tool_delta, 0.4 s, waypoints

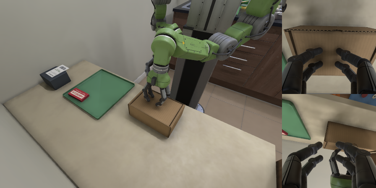R 55 416 536, -43 61 -67, 89 16 -42, 29, tips 18 -22 146, 18 23 146, -18 23 146, -18 -23 146. L 57 443 401, -8 99 -12, 82 0 -58, 29, tips 18 23 146, 18 -22 146, -18 -22 146, -18 23 146. Base. Camera 542, -1 71 70, 100 2 0

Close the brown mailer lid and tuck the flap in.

R499496499500499498494t500501500i500498500m500498500r500502500 L502501505500500500502t500500500i500497501m500500500r500499500 B500500500
